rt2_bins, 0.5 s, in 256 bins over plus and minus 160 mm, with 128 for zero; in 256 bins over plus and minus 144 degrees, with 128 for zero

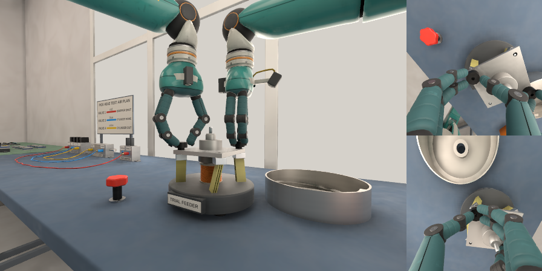R 588 -31 131, 1 -1 -100, -96 28 -2, 7, tips 0 -9 140, 12 13 145, -12 17 146. L 549 89 131, 0 0 -100, 53 -85 0, 20, tips 0 18 144, 12 -19 146, -12 -18 145. Base. Camera 187 9 144, 99 10 -2, 10 -99 0

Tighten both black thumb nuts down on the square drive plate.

0 128 127 130 128 128 128 228 128 111 137 128 144 135 128 147 136 129 130 128 128 128 183 217 128 128 129 128 130 128 128 125 129 128 128 128
